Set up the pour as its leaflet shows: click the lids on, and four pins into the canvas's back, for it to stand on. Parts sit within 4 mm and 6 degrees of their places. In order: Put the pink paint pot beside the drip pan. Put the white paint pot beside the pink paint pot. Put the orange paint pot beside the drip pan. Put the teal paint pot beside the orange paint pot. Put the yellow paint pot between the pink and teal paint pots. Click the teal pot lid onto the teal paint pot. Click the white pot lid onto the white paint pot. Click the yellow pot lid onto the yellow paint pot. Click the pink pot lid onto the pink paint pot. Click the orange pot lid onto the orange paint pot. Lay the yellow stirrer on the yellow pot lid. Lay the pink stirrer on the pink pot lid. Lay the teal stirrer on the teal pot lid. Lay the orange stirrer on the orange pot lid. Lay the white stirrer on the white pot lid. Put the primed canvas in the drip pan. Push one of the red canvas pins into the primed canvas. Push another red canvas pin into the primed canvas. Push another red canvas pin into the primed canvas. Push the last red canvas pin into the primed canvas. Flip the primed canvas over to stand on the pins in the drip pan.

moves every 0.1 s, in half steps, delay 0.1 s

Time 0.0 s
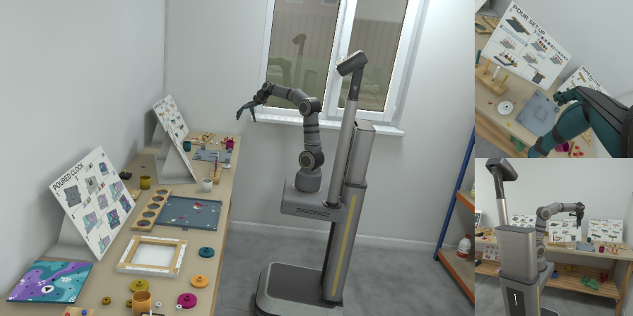C520 R526629779500600500402500518080t513490603i518589604m503590605e598591715

hold
R499506501
R499520501e500518500
R499534501e500536500
R500542500e500548500
R500534500e500538500
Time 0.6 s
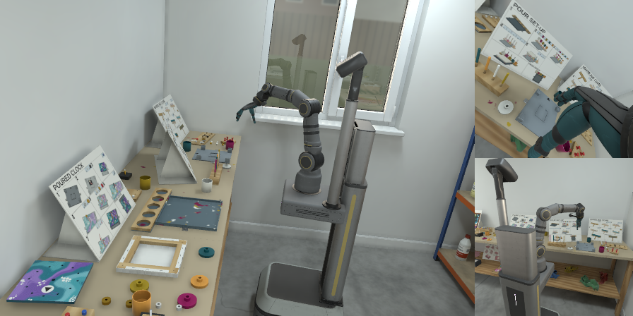C520 R526633779500600500402500518080t513490603i518589604m503590605e598593715

hold
hold
hold
hold
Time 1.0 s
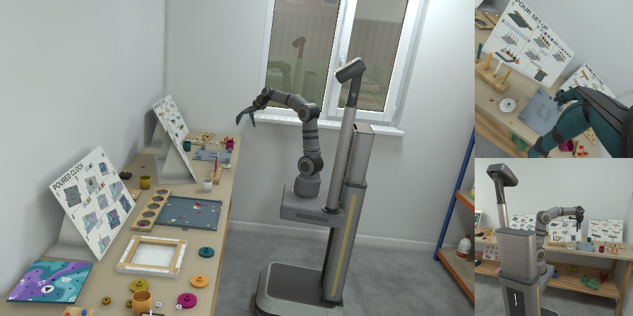C520 R526637779500600500402500518080t513490603i518589604m503590605e598598715

hold
R495522512500510500500t500504501i500497501m500496500
R490544528500522500500i500495501m500495500
R486568542500532500500t500504501m500495500
R486576547500538500500t500505500i500495500m500495500
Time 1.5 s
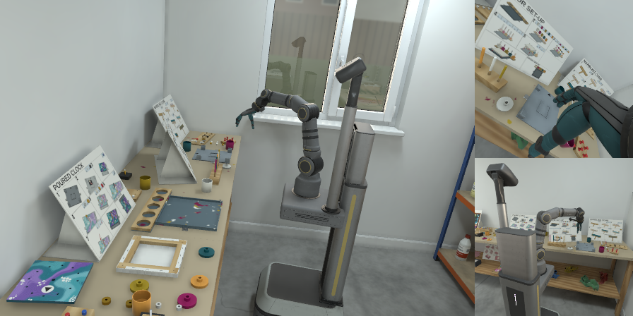C520 R524643783500600500404500528079t513493604i518584605m503585605e597598716

R486582550500540500500t500509501i500496501m500498500
R484582552500542500500t500502500i500498500m500498500
R484582552501540499500m500499500
R484582552501540499500
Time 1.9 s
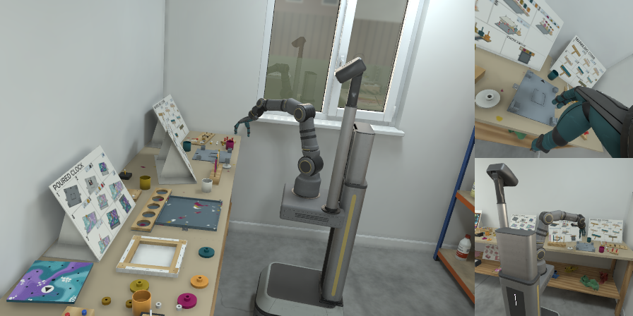C520 R522658792500600499414501551071t513498605i518581606m503582605e592600719

R483582550503540500500
R484578549501538501500
R488566540501532501500
R491550532500526500500
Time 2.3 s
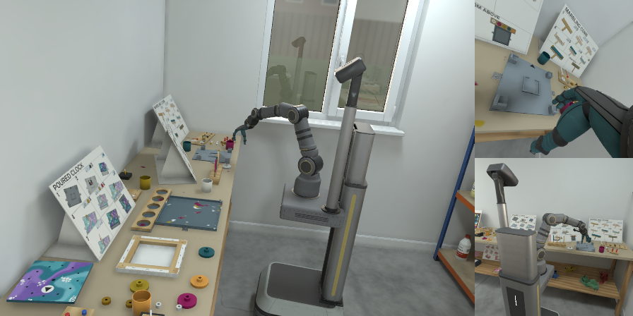C520 R519671800500600499428500569072t513497605i518581605m503582605e585604724

R495528518
R497512508
hold
hold
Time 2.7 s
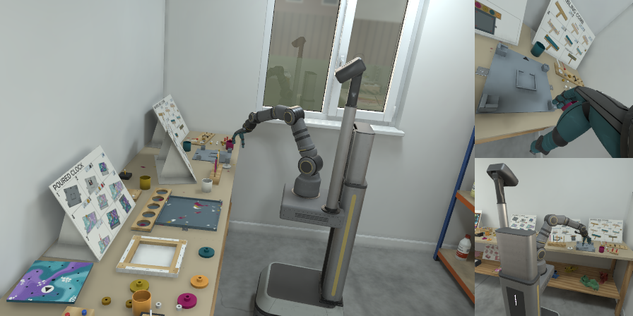C520 R519675803500600500433500574072t513497605i518581605m503582605e582606725

R500500500 B500499500
B501492503
B502480507
B504465512
B506452517
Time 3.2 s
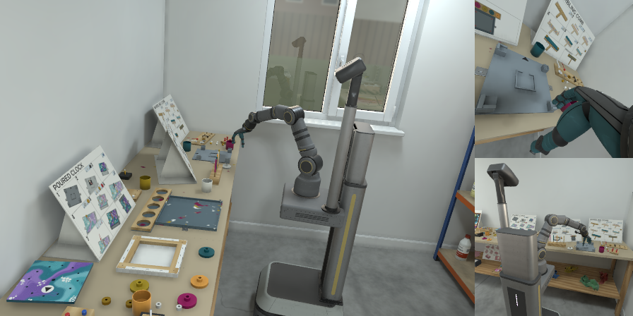C520 R518675806500600500432500573072t513497605i518581605m503582605e583606731

B508442520
B509436522
B509435523
B509438522
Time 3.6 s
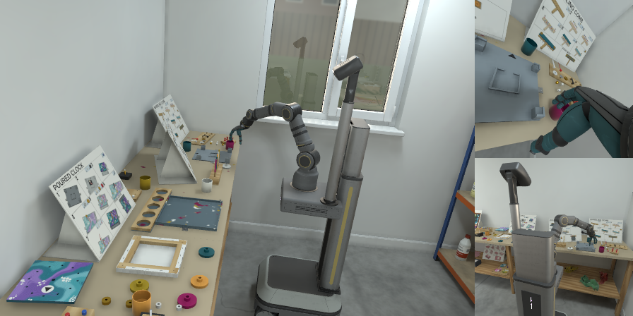C520 R513675824500600500428500569072t513497605i518581605m503582605e582606753

B508444520
B506454516
B504468512
B502483506
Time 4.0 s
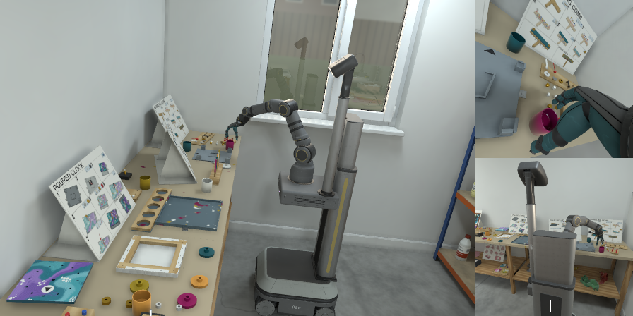C520 R508675838500600499424501565072t513497605i518581605m503582605e580606768

hold
hold
hold
hold
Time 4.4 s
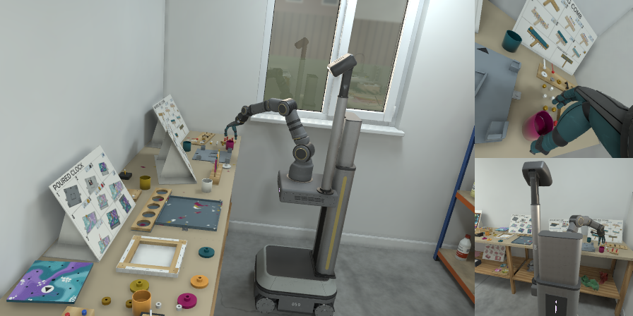C520 R507675841500600500424500565072t513497605i518581605m503582605e580606772

R498522513500502500500
R497544521500504500500
R497562521500504500500
R499560511
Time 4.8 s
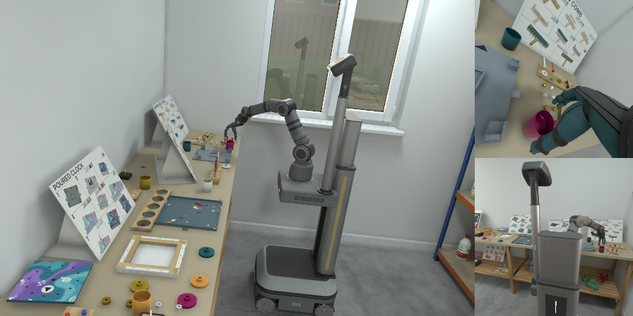C520 R506680843500600500425500566072t513497605i518581605m503582605e578608774

R500548503
R500534500
R500518500
hold
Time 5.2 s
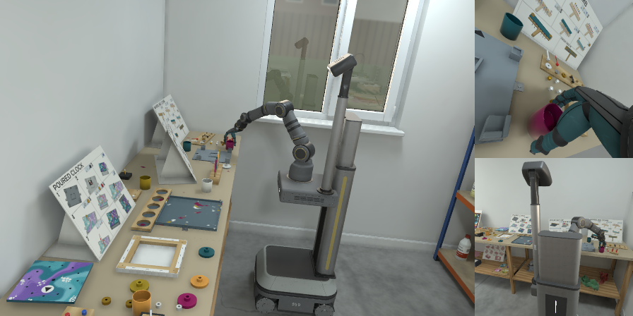C520 R506688844500600500425500566072t513497605i518581605m503582605e576609776

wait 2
Rt500503500i500498500m500497500
Rt500505500i500496500m500495500
Ri500496500m500495500
Rt500504500i500496500m500495500
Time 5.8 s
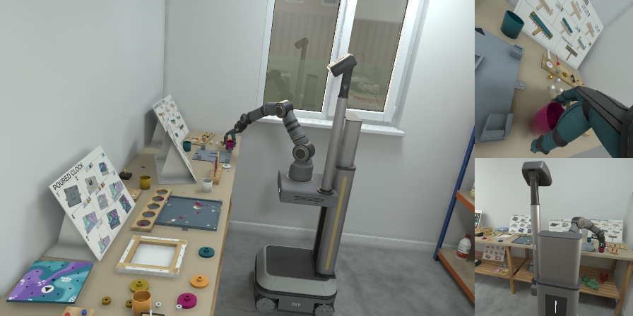C520 R506688844500600500425500566066t513500605i518578605m503579605e576609776

Rt500504500i500495500m500495500
Rt500504500m500495500
Rt500504500i500496500m500495500
Rt500504500i500495500m500495500
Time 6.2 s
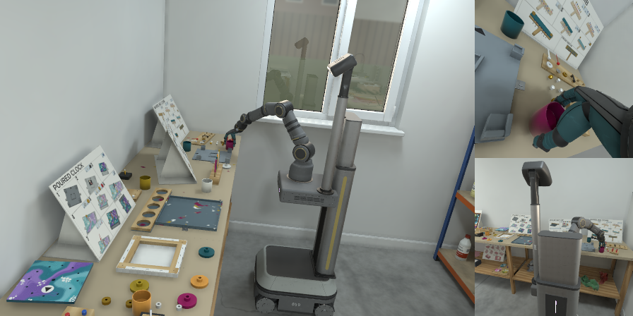C520 R506688844500600500425500566057t513504605i518574605m504574605e576609776

Rt500504500m500495500
Rt500504500i500495500m500495500
Rt500504500i500495500m500498500
Rt500499500i500495500m500501500
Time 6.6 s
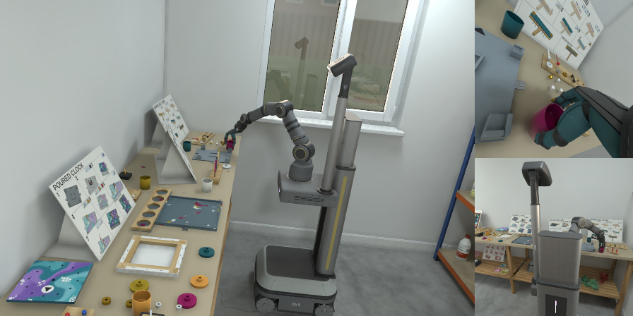C520 R506688844500600500425500566048t513508605i518568605m504569605e576609776

Rt500504500i500498500m500498500
Rt500512499i500494499m500495499
Rt501521497i500490498m500493498
Rt501522497i500488498m500493498
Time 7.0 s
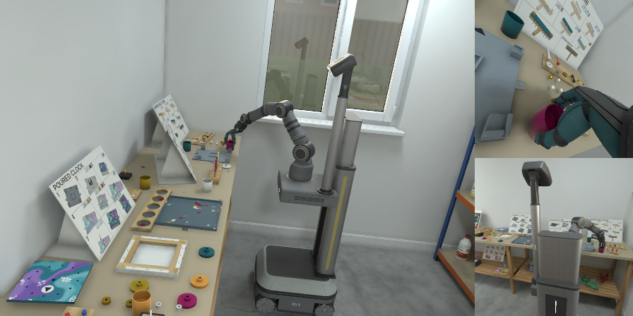C520 R506688844500600500425500566046t513509604i518566605m503568605e576609776

Rt502523497i499486498m500491499
Rm500491499
hold
Rt501522496
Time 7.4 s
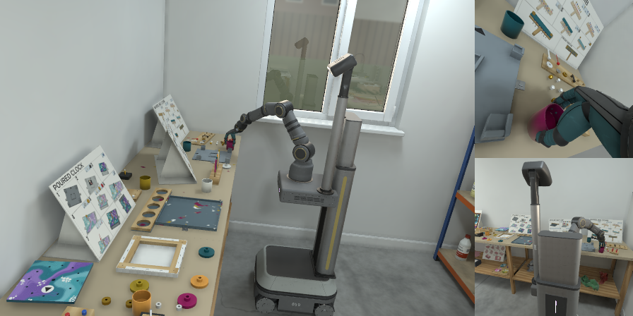C520 R506688844500600500425500566044t513510605i517566605m503567605e576609776

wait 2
R500464500
R500426500
R499386501
R499372501
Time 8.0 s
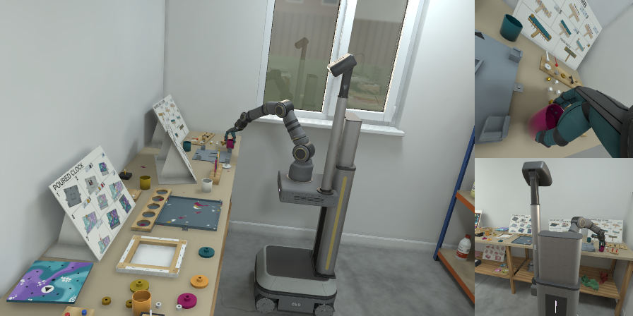C520 R506681844500600500425500566044t513510605i517566605m503568606e578607773

R497366497
R497370484500498500500
R489392451500490500500
R479420417500480500500
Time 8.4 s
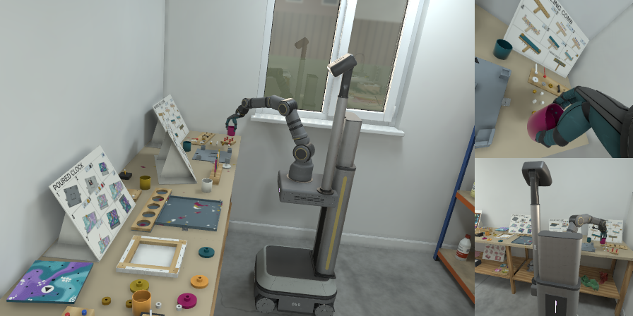C520 R506661843500600500425500566044t513510605i517566605m503568606e581605771

R472456388500472500500
R469482375500470500500
R468496371500468500500
R466500369499468499500
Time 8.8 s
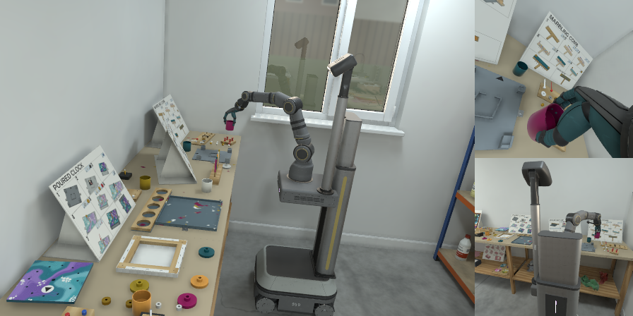C520 R502650823500600500415499553044t513510605i517566605m503568606e589600763

R468500368499468499500
R468500368499468499500
R468500371500470500500
R469500375500470500500
